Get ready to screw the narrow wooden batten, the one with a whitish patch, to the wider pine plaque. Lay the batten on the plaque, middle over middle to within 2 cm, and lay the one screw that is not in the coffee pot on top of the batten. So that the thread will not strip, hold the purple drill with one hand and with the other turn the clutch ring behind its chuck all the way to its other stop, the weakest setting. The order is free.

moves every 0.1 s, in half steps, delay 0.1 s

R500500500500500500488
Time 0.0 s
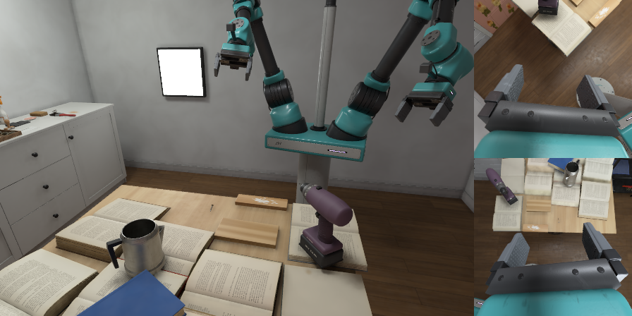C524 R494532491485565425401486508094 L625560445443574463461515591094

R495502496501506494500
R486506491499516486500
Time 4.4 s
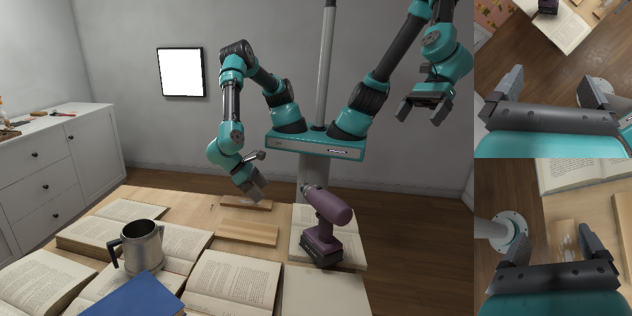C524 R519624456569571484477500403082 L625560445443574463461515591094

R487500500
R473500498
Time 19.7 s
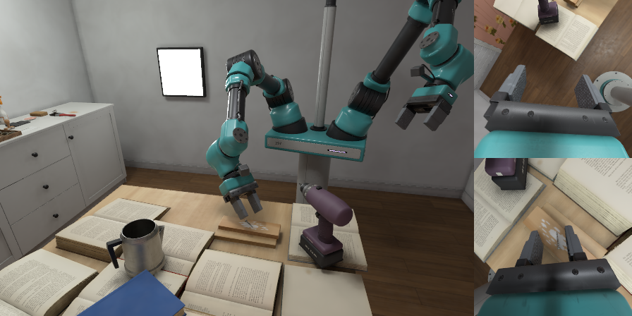C524 R508618418543570442419501442045 L616561432442574466482529594086

R565486533486484481500 L437516422474538485500
R582488533479484476500 L435518424474538485500
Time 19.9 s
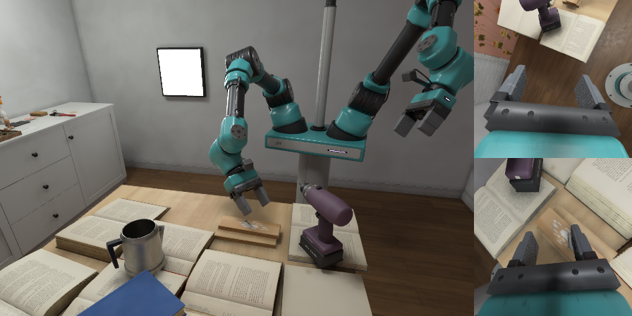C524 R514616421549565442422503437063 L609562423442574468498538592086

R589480528472486473500 L432520426474538485500
R583472520467490472500 L428524431474538485500
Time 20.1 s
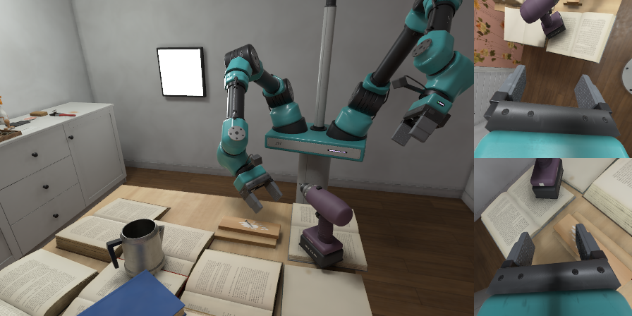C524 R523615425558555440426505433073 L602564415441575469514547587086

R570462513464498475500 L428526434472538486500
R556454505460506477500 L422530436472540486500
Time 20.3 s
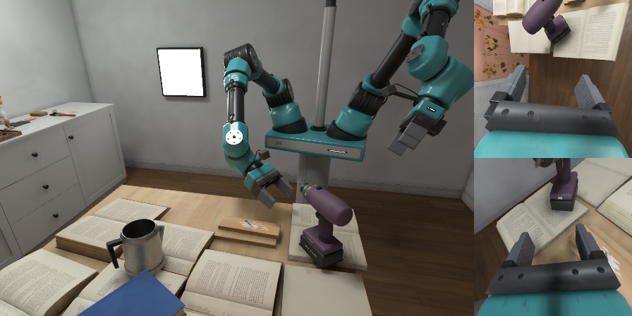C524 R532611427564541435428503430073 L594567407441575470529554579086

R538448497460514483500 L424532442474540485500
R521448492460520490500 L421536445474540485500
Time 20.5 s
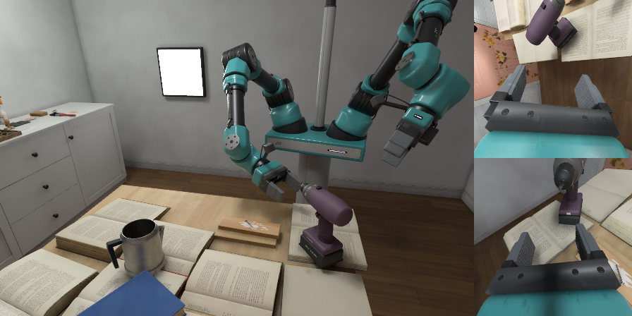C524 R538606427564526428426499433073 L586570401441575471544560567086

R503452488464526495500 L420538450472538486500
R493458480469530498500 L422542456475536486500
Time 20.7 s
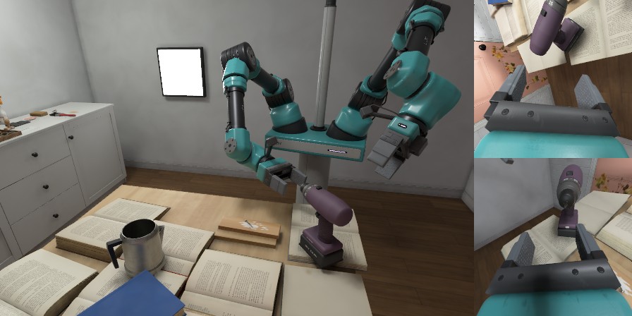C524 R540600426558514420420492440073 L577574395441576473557563553086

R489468476477528500500 L431544465480528490500
R491480472484522502500 L444544472485518494500
